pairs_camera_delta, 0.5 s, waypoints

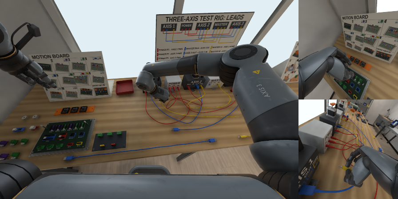R 79 -7 656, -1 40 91, 99 16 -6, 0, tips 16 30 108, 24 49 110, 6 45 63, -14 43 57. L -399 -63 400, 25 62 75, 88 18 -44, 20, tips 16 -28 124, 25 -65 124, 6 -65 124, -13 -41 66. Base. Camera 558, 0 -62 -78

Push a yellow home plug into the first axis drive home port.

R: position x=-2 y=+15 z=+37 rotation rx=-0.1 ry=+0.1 rz=+0.0 grip=-1 thumb thumb_x=+3 thumb_y=+12 thumb_z=-6 index index_x=-1 index_y=-13 index_z=-9 middle middle_x=+0 middle_y=+0 middle_z=+0 ring ring_x=+0 ring_y=-1 ring_z=+0 | L: position x=-1 y=+0 z=+1 rotation rx=-0.1 ry=+0.1 rz=+0.0 thumb thumb_x=+0 thumb_y=+0 thumb_z=+0 index index_x=+0 index_y=-1 index_z=+0 middle middle_x=+0 middle_y=-1 middle_z=+0 ring ring_x=+0 ring_y=+0 ring_z=+0 | base forward=+0 left=+0 turn_left=+0.0
